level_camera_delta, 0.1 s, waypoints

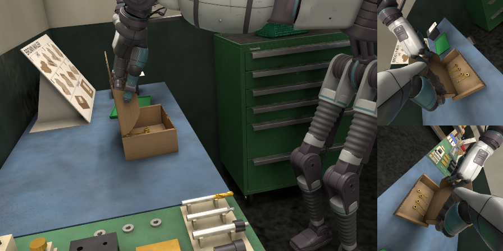R -210 226 951, -34 93 18, 3 20 -98, 3, tips 20 44 153, 27 62 154, 6 73 151. L -167 224 771, -22 93 -31, 41 -20 -89, 0, tips 22 -46 153, 34 -62 154, 7 -70 152. Base. Camera 1243, -3 38 92, 100 9 0

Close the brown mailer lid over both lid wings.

R500499498500502500497t504524491i502483493m500501500 L499500502499494500500t503477491i496515493m500499500 B500500500
